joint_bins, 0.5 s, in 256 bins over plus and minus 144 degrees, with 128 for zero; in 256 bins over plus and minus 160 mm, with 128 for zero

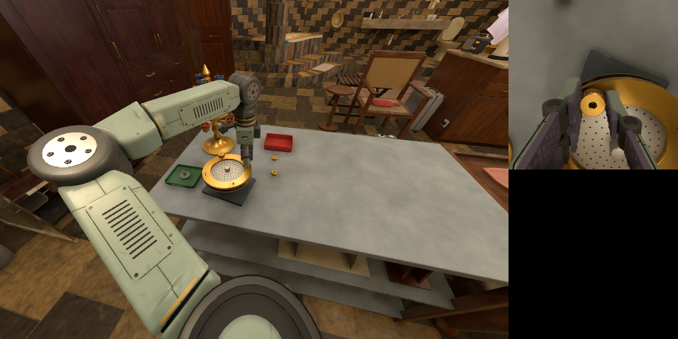R joints -53 111 83 101 68 92 -135, 713 -3 121, 0 0 -100, -100 7 0, 23. Torso joints 591. Base. Head -3 44. Camera 238 -4 524, 72 -4 -69, -5 -100 0

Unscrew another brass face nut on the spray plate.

128 130 130 128 126 126 106 0 128 128 128 128 128 128
